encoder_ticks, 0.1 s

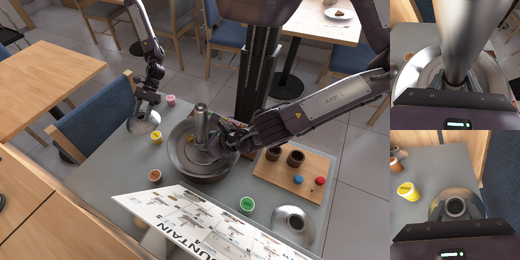R joints 44 70 -116 102 35 -29 -99, 433 -344 800, 77 0 -64, 0 -100 0, 51. L joints 56 38 -84 83 -43 19 -148, 469 5 881, -8 -76 -64, -99 10 0, 50. Torso joints 811. Base. Camera 802 230 1455, -49 -37 -79, -52 85 -8
2551,2848,730,3204,2451,1718,917,51,2686,2477,1088,2988,1558,2265,364,50,811,0,0,2048

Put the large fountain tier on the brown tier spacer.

2552,2847,731,3202,2447,1717,919,39,2685,2475,1086,2983,1559,2263,362,39,811,0,0,2048
